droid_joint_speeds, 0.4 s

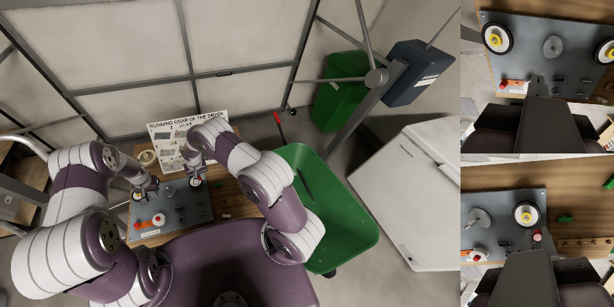R joints -30 46 33 71 0 30 23, 444 31 117, 0 -1 -100, 13 -99 0, 20. L joints 8 15 67 74 -1 24 -13, 404 242 136, 0 0 -100, -9 -100 0, 2. Torso joints 889. Base. Camera 13 -17 895, 56 -15 -82, -25 -97 0

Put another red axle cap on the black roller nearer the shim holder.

[-0.05, 0.30, -0.12, -0.29, 0.00, 0.11, 0.05, 1.00, 0.00, 0.00, 0.00, 0.00, 0.00, 0.00, 0.00, 0.94, 0.000, 0.000, 0.000, 0.000]
